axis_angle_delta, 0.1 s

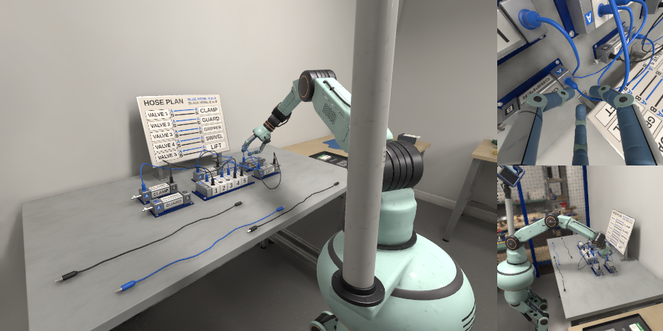R 660 -177 956, 40 50 -77, 68 40 61, 28, tips 0 -18 147, 20 13 149, -19 12 148. Base. Camera -211 589 1321, 70 -62 -36, -66 -75 3

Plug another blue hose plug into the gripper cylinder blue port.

position: -1.4 -0.3 4.6; rotation: 0.44 0.68 -0.59 2.7; gripper: 2.5; thumb: 0.0 0.0 0.0; index: 0.0 0.0 0.0; middle: 0.2 -0.3 -0.2
base: 0.0 0.0 0.0
